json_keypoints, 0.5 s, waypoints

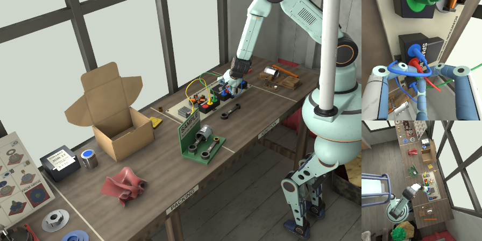R 450 156 76, 56 -33 -76, 66 -38 65, 22, tips 0 -19 132, 16 9 132, -16 9 132. Base. Camera -496 1326 947, 62 -53 -58, -70 -70 -11
{"arm": {"points": [383.1, 195.2, 167.2, 436.0, 163.8, 62.1, 463.6, 147.9, 88.9], "thumb": [0.0, -19.4, 132.4], "index": [16.0, 9.2, 131.9], "middle": [-16.2, 9.1, 132.2]}, "base": [0.0, 0.0, 0.000]}

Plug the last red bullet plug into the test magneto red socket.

{"arm": {"points": [377.9, 195.3, 179.8, 430.9, 166.6, 73.5, 460.7, 147.7, 103.5], "thumb": [0.0, -20.8, 132.5], "index": [18.5, 10.6, 132.1], "middle": [-18.2, 11.1, 132.2]}, "base": [0.0, -0.1, 0.000]}
